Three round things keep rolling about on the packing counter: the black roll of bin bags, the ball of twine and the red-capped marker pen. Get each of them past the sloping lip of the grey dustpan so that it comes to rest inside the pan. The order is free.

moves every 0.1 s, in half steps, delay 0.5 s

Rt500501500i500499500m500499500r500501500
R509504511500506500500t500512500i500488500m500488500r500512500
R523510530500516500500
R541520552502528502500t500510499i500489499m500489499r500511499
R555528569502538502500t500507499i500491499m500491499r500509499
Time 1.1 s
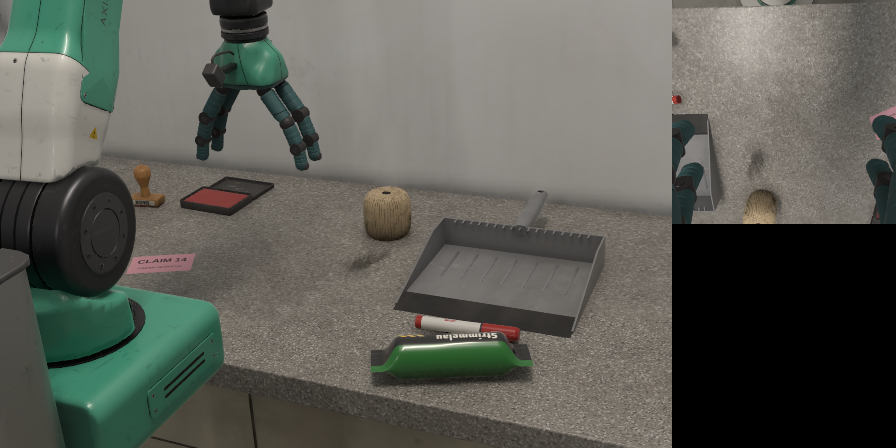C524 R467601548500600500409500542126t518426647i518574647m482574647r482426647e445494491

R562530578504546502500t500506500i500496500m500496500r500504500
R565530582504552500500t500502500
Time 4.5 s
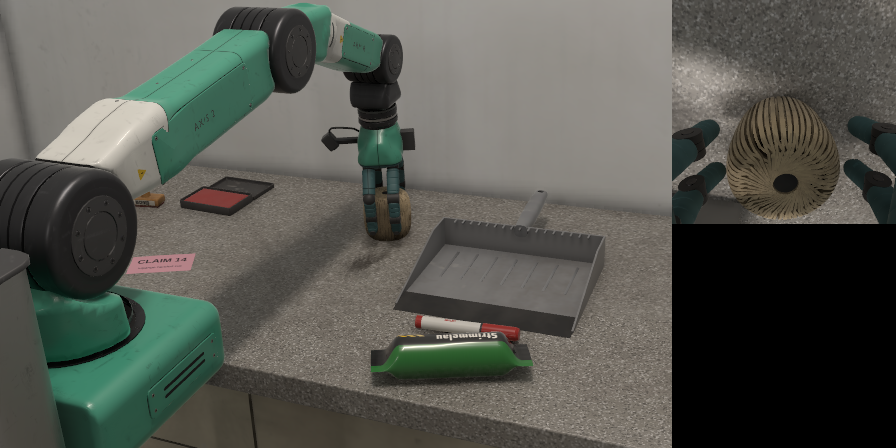C524 R510648604504600507512493599094t518445647i518555647m482555647r482445647e473565535

Rt500503500i500489500m500489500r500511500
Rt500503500i500495500m500495500r500505500
Rt500505500i500495500m500495500r500501500
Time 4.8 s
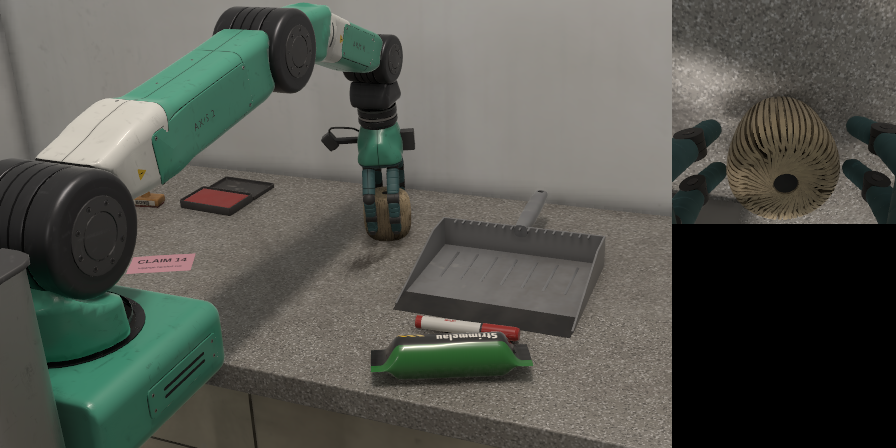C524 R510648604504600507512493599088t518449647i518552647m482552647r482448647e473565535

Ri500501500m500501500
Rt500501500i500499500m500499500
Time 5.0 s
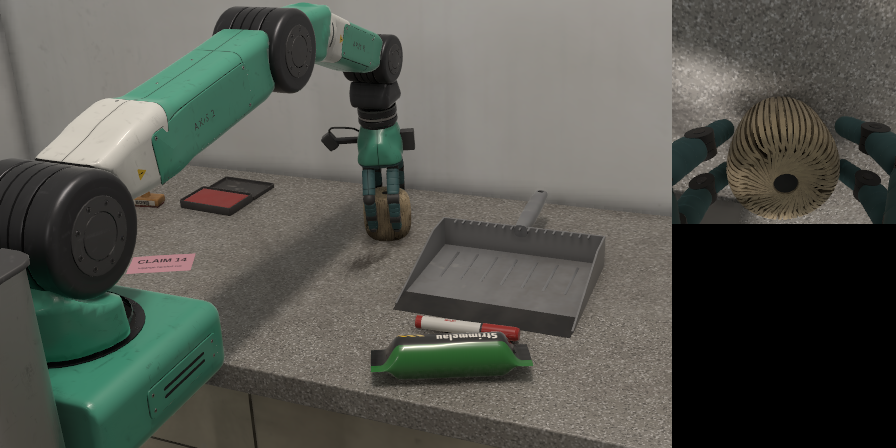C524 R510648604504600507512493599070t518457647i518543647m482543647r482457647e473565535

Rt500504499i500492499m500493499r500508499
Rt500509499i500484498m500485498r500515498
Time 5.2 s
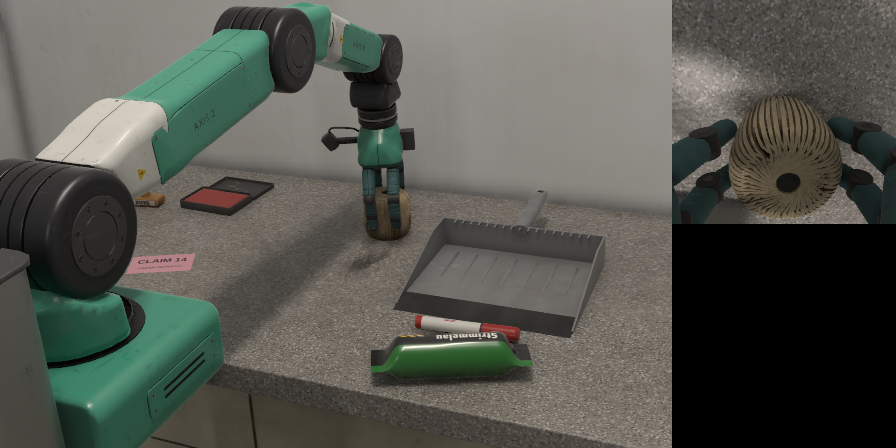C524 R510648604504600507512493599064t518459647i518538647m482538647r482461647e473565535

Rt500512498i500481496m500481496r500519497
R500496500
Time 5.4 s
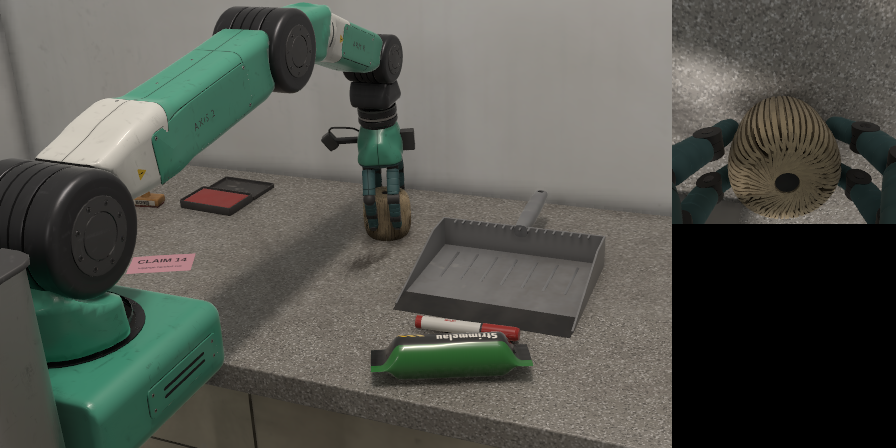C524 R510648604504600507512493599062t518461647i518539647m482539647r482460647e473565535

R500478500m500483497
R502452500i500484497
R502424496500506500500
R505410487500516500500
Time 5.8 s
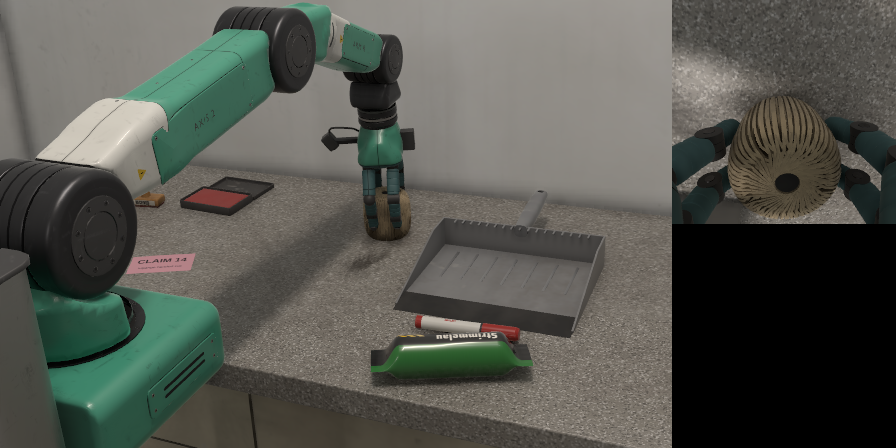C524 R510648604504600507512493599059t519462647i518536647m482536646r482462647e473565535

R511410469500530500500
R521420448500540500500
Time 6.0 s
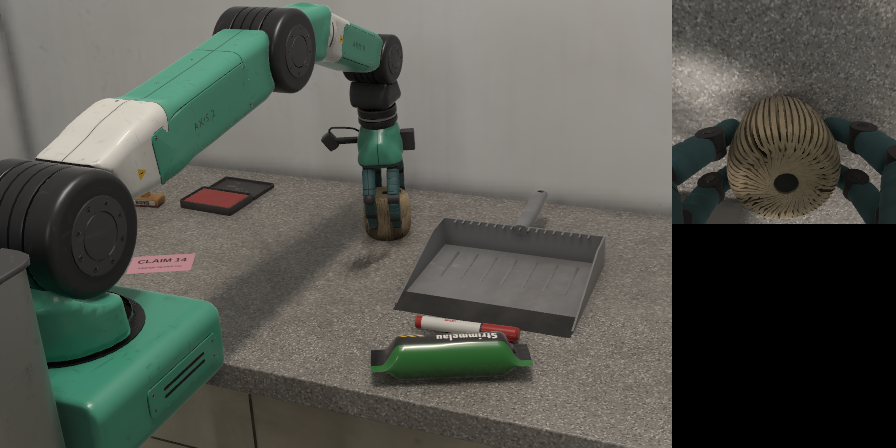C524 R510647604504600507512493599058t519462646i518536646m482536646r482462647e473564535

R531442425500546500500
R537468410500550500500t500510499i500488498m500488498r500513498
